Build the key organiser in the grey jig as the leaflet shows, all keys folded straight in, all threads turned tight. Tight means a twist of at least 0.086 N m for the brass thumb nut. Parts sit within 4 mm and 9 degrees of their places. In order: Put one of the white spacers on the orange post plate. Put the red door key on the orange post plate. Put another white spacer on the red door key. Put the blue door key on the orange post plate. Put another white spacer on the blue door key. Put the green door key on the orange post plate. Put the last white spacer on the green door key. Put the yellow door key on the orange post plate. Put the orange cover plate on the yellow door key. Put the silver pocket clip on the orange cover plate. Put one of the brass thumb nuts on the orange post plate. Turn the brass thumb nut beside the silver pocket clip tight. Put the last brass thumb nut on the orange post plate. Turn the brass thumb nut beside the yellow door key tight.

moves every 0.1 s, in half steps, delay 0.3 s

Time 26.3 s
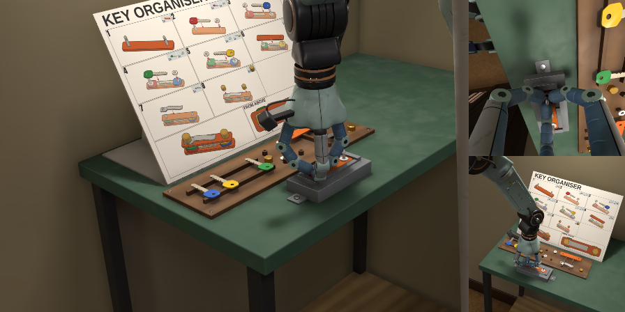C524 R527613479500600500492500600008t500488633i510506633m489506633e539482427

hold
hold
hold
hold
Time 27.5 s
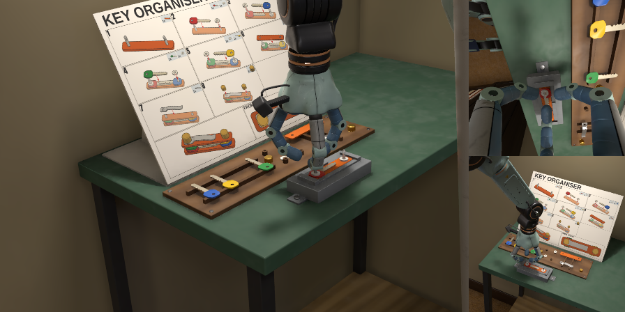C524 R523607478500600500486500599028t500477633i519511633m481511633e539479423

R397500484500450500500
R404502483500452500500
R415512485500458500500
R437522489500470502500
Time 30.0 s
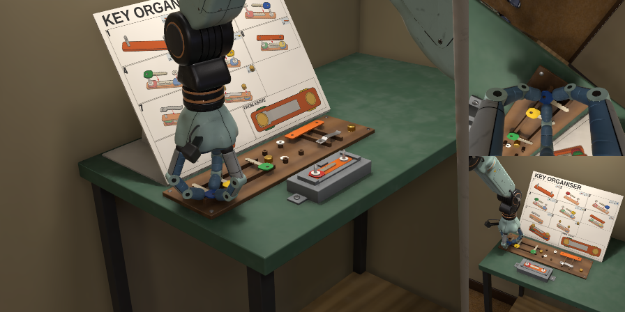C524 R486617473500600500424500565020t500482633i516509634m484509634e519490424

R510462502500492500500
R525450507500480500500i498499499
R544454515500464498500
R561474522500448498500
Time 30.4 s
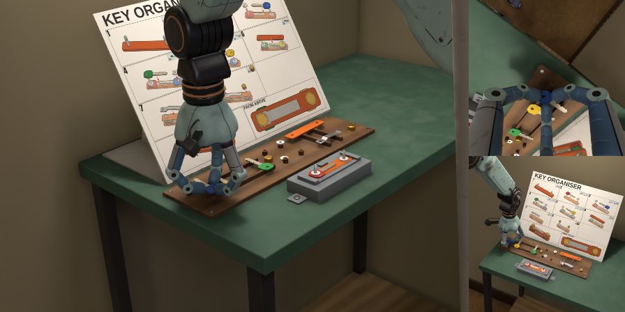C524 R487614473500600500424500565019t500481632i515508632m485508632e520489423

R573490525500436498500
R578496528500432498500
R578500528500432498500
R578502526500430498500
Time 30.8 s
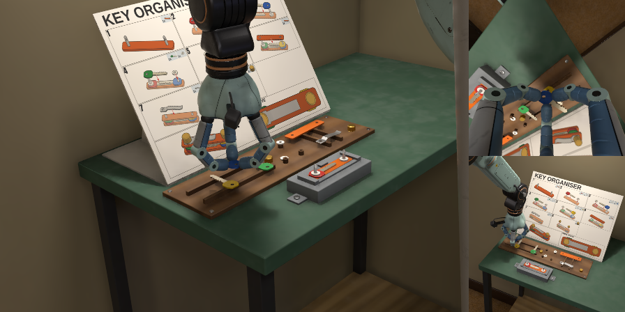C524 R499606477500600500405500532019t500481632i515508632m485508632e528482422

R580500526500430498500
R580498528500430498500
R580500528500432498500
R575502525500434498500
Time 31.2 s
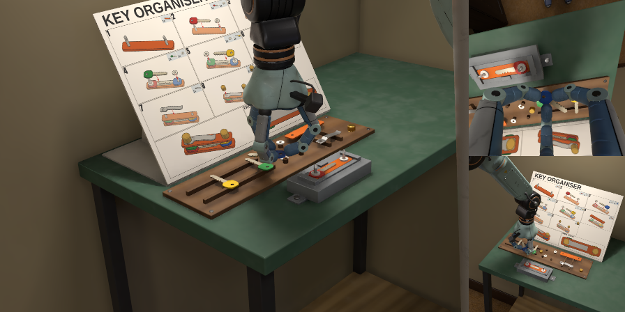C524 R516606483500600500402500481019t500481632i515508632m485508632e536481425

R567502522500440498500
R555504519500452498500i498498499m502499499
R538506514500466498500
R523510507500480498500
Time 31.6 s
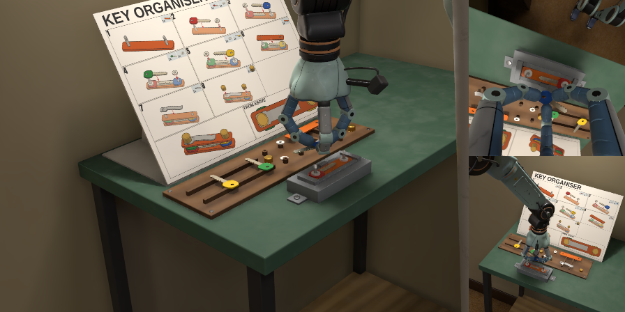C524 R532606488499600500422500437019t500481632i515508632m485508632e543482428

R512508502500490500500
R504504501500496500500
hold
hold
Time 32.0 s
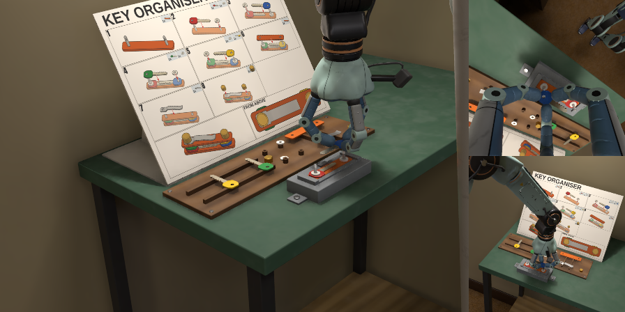C524 R538608490500600500434500424019t500481632i515508632m485508632e546483430

R500502500496496499500
R500506502486486497500
R500510502484486497500
R500512502492492498500
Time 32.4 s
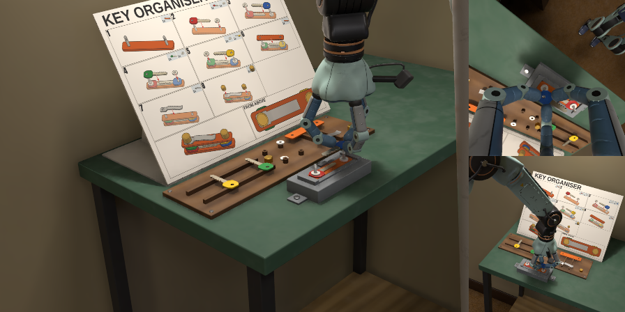C524 R538608490500600499436499423019t500481632i515508632m485508632e545483430

R500510500
R500508498
R500510500
R500512502
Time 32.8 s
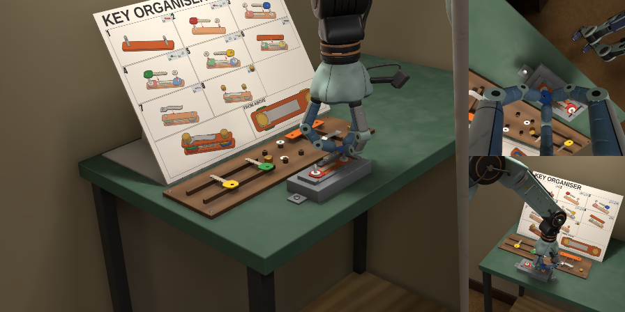C524 R538610491502600492441494419019t500481632i515508632m485508632e545487433

R500510500
R500510500i498498498m501498499
hold
R500502500
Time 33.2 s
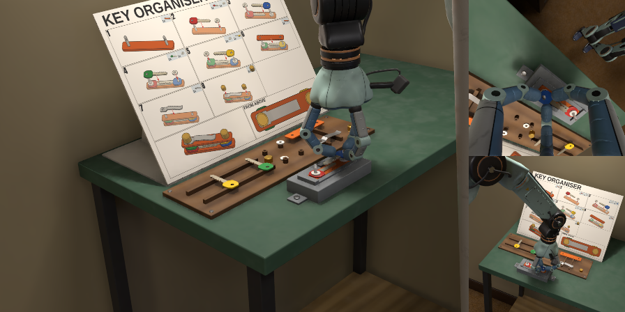C524 R538612491502600492441495419019t500481632i515508632m485508632e545488434

hold
hold
Ri499499499m501499499
Rt500501500i500500501m501500500
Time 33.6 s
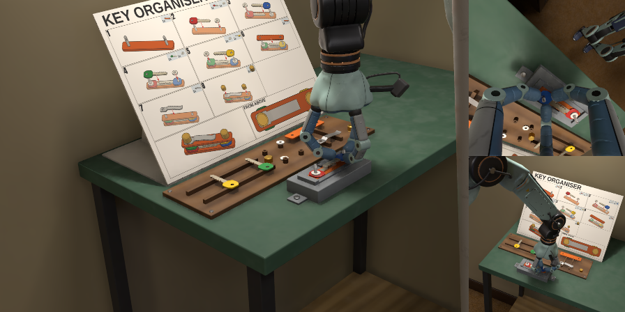C524 R538613490502600492441495419019t500481632i515508632m484508632e545489435

Rt500498500i502501500m498501500
Rt500496500i503502500m497502500
hold
Rt500498500i503502500m497502500
hold
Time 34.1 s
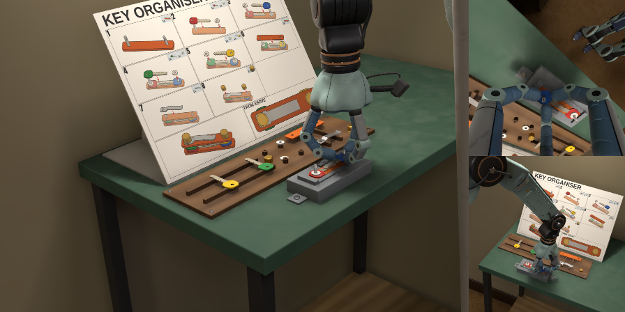C524 R538613490502600492441495419022t500479632i516509632m483508632e545489435

hold
R500494500
R500480500t500500501i501501501
R495468503500506500500t500505501i496498501m504499501
R487466512502514500500
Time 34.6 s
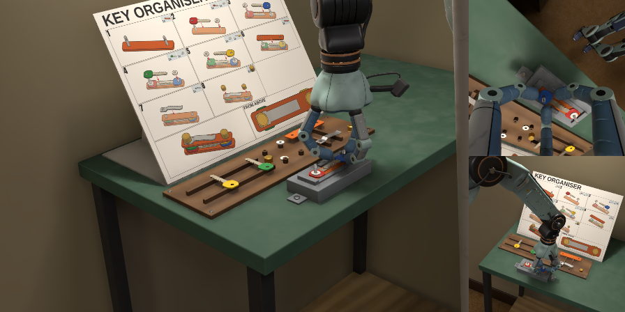C524 R538613490502600492441495419028t500477632i519510632m480510632e545489435

R474474529502530500500t500505500i496498500m504498500
R458484547502548498500t500501499i497499499m502499499
R448494557504558499500t500502498i496498497m504498497
R443498562506564499500t500500499i498499499m502499499
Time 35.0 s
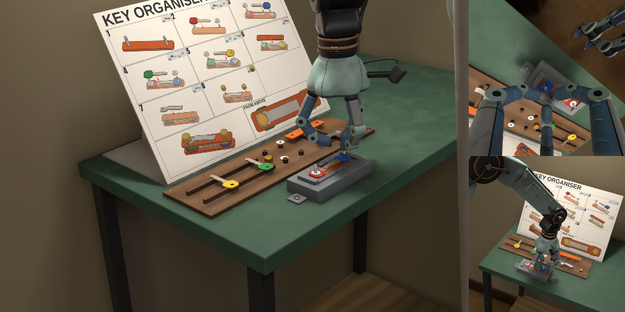C524 R536606494501600493432495427020t500482633i516509633m484509633e544487433

R443500562506566499500t500501499i497498498m503498498
R443504560506564499500t500501500m502499499
R453512554506556499500t500499501i501501501m499501501
R461522541506544501500t500500501i503502502
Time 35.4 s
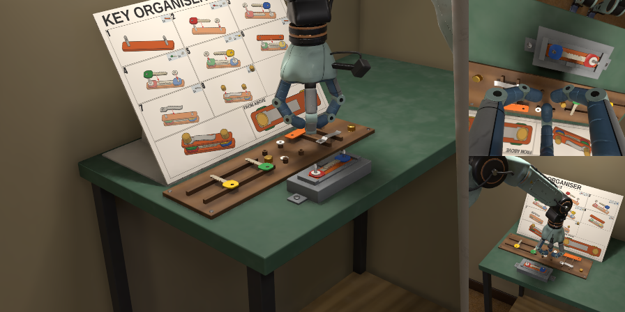C524 R524605507500600496406499465015t500483631i513507631m486508631e539495438

R476526526504528501500t500500501m498501502
R489522512502512500500
R495516503502504500500
hold
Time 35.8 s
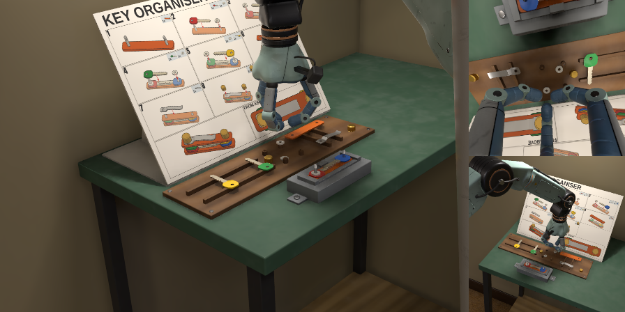C524 R516609515500600499400500496016t500483632i513508632m486508632e536503442

R500502500
hold
hold
R502508500
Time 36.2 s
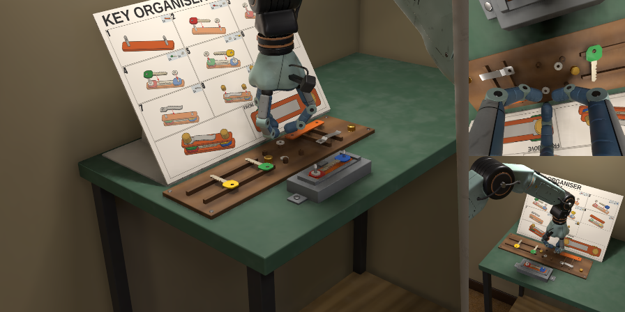C524 R515611516500600500400500500017t500484632i514509632m485508632e535506443

R504516503
R502522502
R500522502
R500518500
R500512500t500505500i496497500m504498500
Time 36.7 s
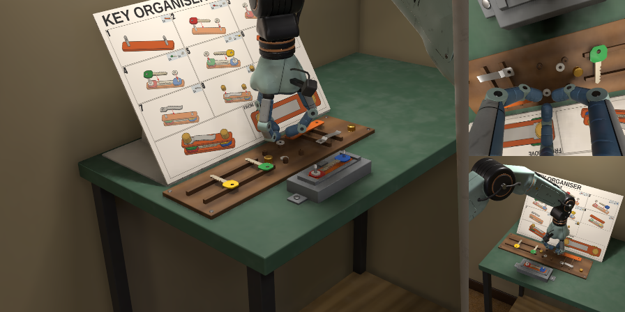C524 R515614517500600500400500500017t500484632i515509632m485508632e535508444

hold
Rt500505500i496497500m504498500
Rt500504500i495498500m504497500
Rt500499500i499500500m502499500
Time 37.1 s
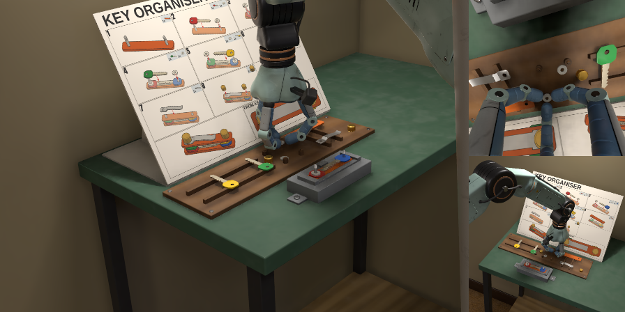C524 R515617517500600500400500499011t500487632i512507633m488507633e535509445

Rt500501499i497498498m503498498
R500500500t500502498i496498496m504498496
R500486500i497499497m503499497
R503470496500502500500
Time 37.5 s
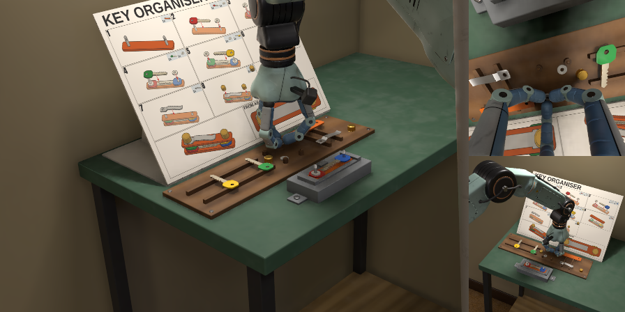C524 R515617517500600500400500499008t500488633i511506633m489506633e535509445

R513456484500510500500
R528450471500520500500
R549464451500534500500
R564482435500544502500i497498498
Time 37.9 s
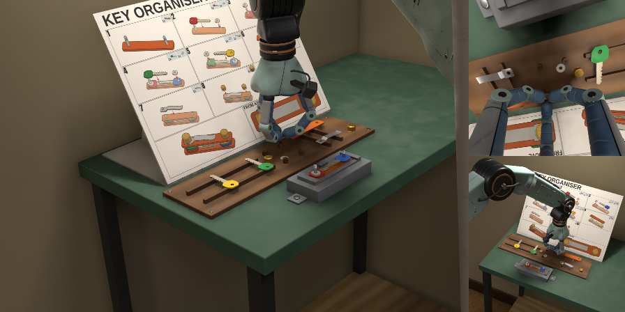C524 R516613516500600500400500501008t500489632i511506632m489506632e535507444

R569494428498550502500m503498498
R567500430498548500500
R557504440498540500500
R546506454498532500500
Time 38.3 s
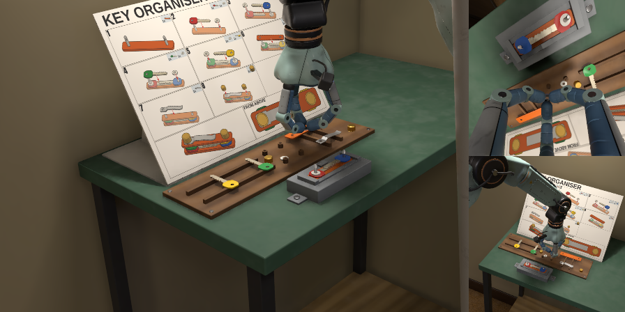C524 R529606503499600501405499533008t500489632i511506632m489506632e542490435

R528508471498520500500i498499499m502499499
R515510485500510498500
R505508493500504498500
hold
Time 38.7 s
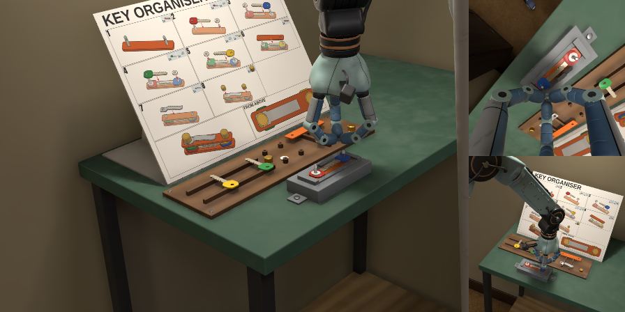C524 R539607492499600500416499554008t500489632i511506632m489506632e546484430

R500500500498500500500
hold
hold
hold
